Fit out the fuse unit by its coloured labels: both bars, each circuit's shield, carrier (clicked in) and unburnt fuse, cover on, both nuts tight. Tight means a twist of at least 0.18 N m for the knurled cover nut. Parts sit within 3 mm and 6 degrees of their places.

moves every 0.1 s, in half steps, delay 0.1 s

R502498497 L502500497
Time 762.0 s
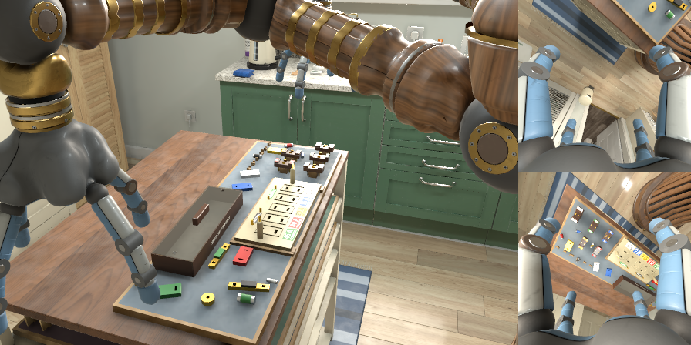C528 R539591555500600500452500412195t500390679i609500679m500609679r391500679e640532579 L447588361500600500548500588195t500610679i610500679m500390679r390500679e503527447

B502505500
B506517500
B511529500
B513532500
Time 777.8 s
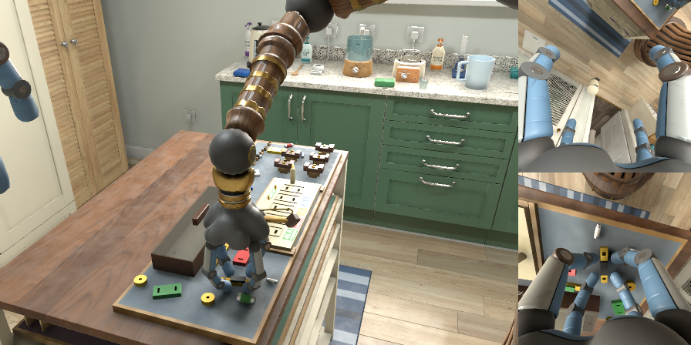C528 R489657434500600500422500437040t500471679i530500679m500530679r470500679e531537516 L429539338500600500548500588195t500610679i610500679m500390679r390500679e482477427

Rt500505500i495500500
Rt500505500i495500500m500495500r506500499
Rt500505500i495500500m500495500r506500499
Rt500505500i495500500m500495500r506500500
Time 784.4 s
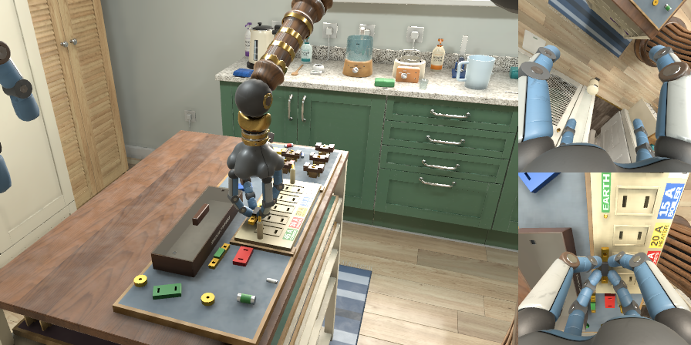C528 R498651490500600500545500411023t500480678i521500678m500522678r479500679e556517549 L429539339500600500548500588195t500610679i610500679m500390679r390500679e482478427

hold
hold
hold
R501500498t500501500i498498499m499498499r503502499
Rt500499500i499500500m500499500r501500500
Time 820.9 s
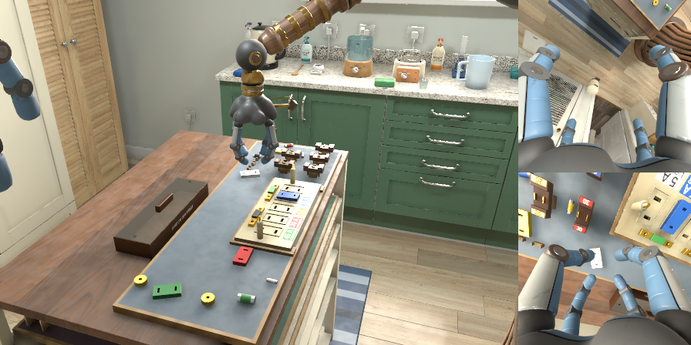C528 R496643549501600499433500425058t500461679i538500679m500539679r462500679e585521564 L429539339500600500548500588195t500610679i610500679m500390679r390500679e482477427

R494532510503492502500
R501524503502494501500
R501516498
R502510497502498501500
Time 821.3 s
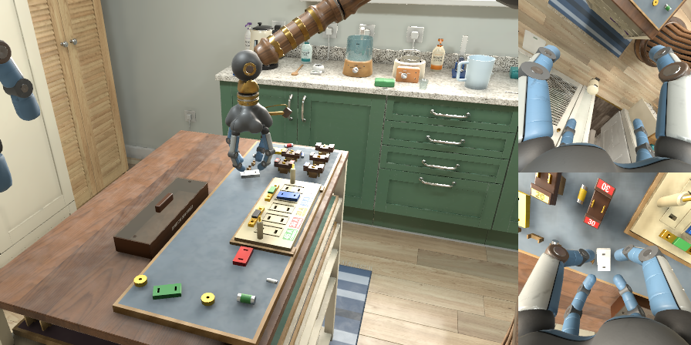C528 R493651553501600500439500421058t500461679i538500679m500539679r462500679e583526562 L429539339500600500548500588195t500610679i610500679m500390679r390500679e482477427

hold
R502500497
hold
hold
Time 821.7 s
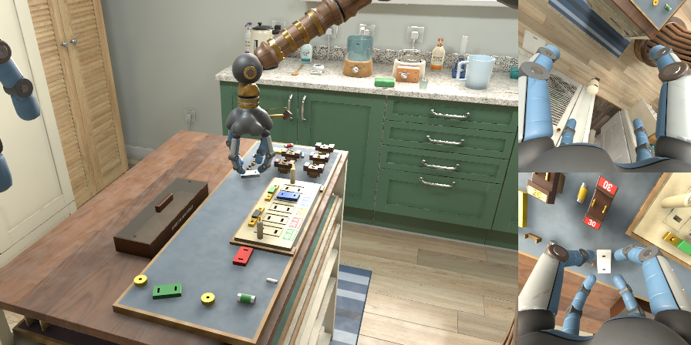C528 R493652553500600500440500420058t500461679i538500679m500539679r462500679e583527561 L429539339500600500548500588195t500610679i610500679m500390679r390500679e482477427

hold
R501498498
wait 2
R499502497
R498506499500498500500
R498514499
R500520500
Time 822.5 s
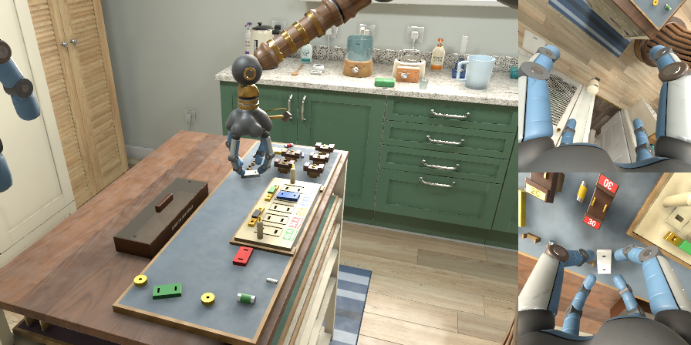C528 R493653553500600500440500420058t500461679i538500679m500539679r462500679e582528561 L429539339500600500548500588195t500610679i610500679m500390679r390500679e482477427

R503520499
R504514498e486510492
R502506497
hold
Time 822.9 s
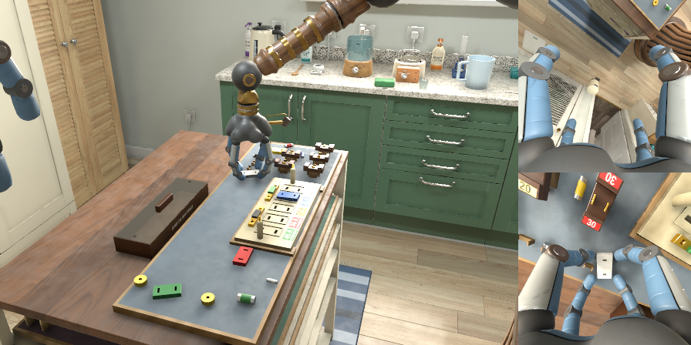C528 R493658553500600500441500420058t500461679i538500679m500539679r462500679e581531560 L429539339500600500548500588195t500610679i610500679m500390679r390500679e482477427

hold
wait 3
Rt500505500i495500500m500495500r505500500
hold
Rt500505500i495500500m500495500r505500500
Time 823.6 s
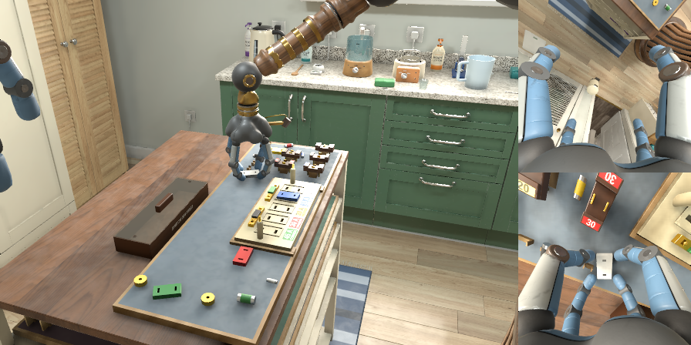C528 R493658553500600500441500420053t500464679i537500679m500537679r464500679e581531560 L429539339500600500548500588195t500610679i610500679m500390679r390500679e482477427

Rt500505500i494500500m500495500r505500500
Rt500505500i494500500m500495500r505500500
Rt500501500i498500500m500499500r501500500
Rt500503498i494500497m500495497r505500497
Rt500504497i493500496m499494496r506501496
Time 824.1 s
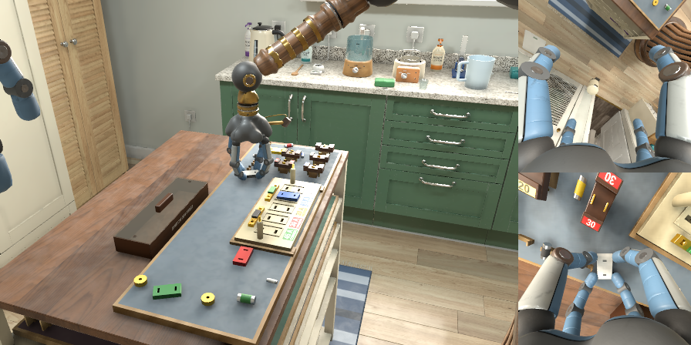C528 R493657553500600500441500420046t500467680i533500680m500533680r467499680e581530560 L429539339500600500548500588195t500610679i610500679m500390679r390500679e482477427

Rm499494497r506501497
Ri494499497
Ri495498498m499496499
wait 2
R501488498500496500500
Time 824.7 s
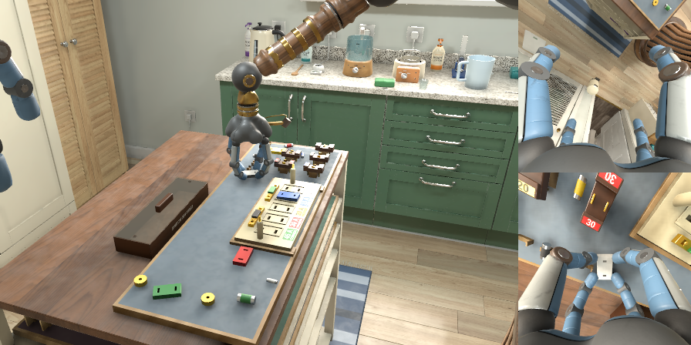C528 R493658553500600500441500420044t500468678i532501679m501532678r468499678e581531560 L429539339500600500548500588195t500610679i610500679m500390679r390500679e482477427

R501478498500490500500
R504464498500472500500
R505452496500452500500
R508438493500434500500i494497498r505502498e503458511
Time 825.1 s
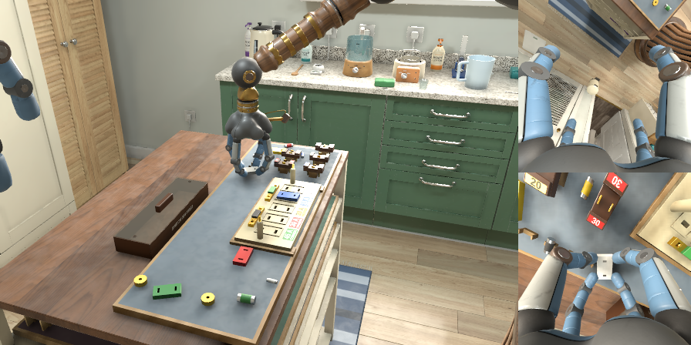C528 R493652553500600500454500411044t500468678i532501679m501532678r468499678e583526562 L429539339500600500548500588195t500610679i610500679m500390679r390500679e482477427

R513432485500420500500e506448513
R523430476500414500500e513448514
R531436469498412499500e515450513
R537446463498412499500e516454512
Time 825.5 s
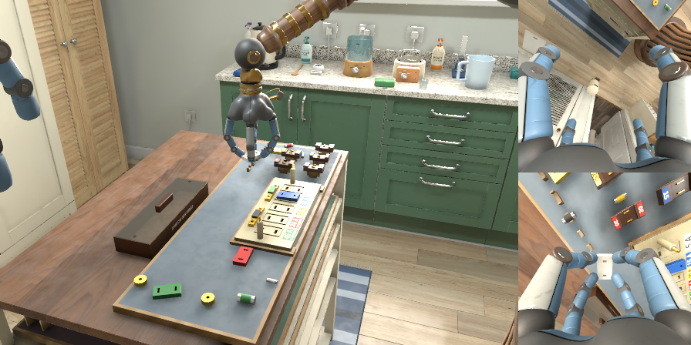C528 R497638550500600501512501401044t500468678i532501679m501532678r468500678e587513566 L429539339500600500548500588195t500610679i610500679m500390679r390500679e482477427

R545456457500414500500e522464510
R551468451500414500500e518466508
R555478448499412497500e513474505
R556488446499412497500e510480503
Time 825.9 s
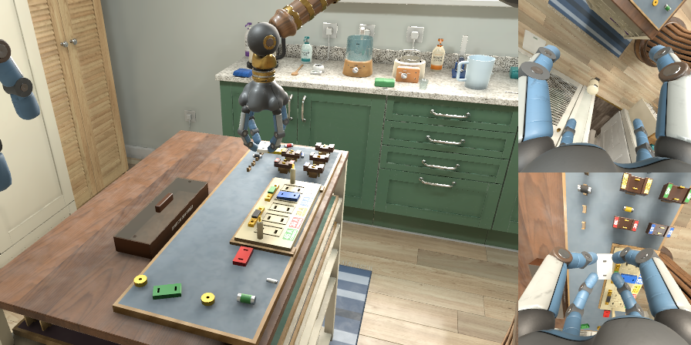C528 R505630542499600501565501424044t500468678i532500679m501532678r468500678e591506568 L429539339500600500548500588195t500610679i610500679m500390679r390500679e482477427

R553496447498414499500e510480503
R555514448498414499500i494496497m498495498e500490500
R550524452500414500500
R540540463500414500500
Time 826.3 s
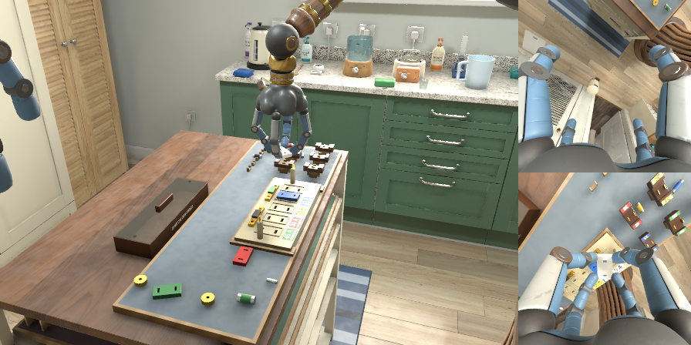C528 R516630531500600500598500480044t500468678i532500679m501532678r468500678e594501568 L429539339500600500548500588195t500610679i610500679m500390679r390500679e482477427

R526554474498420499500
R515558486498440499500
R507552492500460500500e471526490
R502544497500480500500e477526492
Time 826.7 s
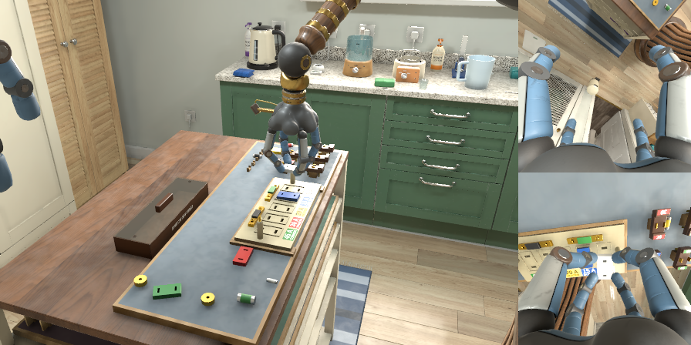C528 R523641525500600500593500536044t500468678i532500678m501532678r468500678e592505568 L429539339500600500548500588195t500610679i610500679m500390679r390500679e482477427

R501534498
R502524497
R504514498502500501500
R503508499
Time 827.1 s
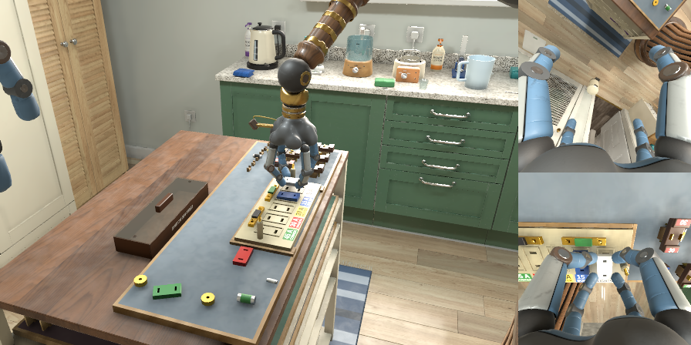C528 R523650525500600499589500545044t500468678i532500678m501532678r468500678e589510567 L429539339500600500548500588195t500610679i610500679m500390679r390500679e482477427

R501504498
hold
Ri495497498m497496498
hold
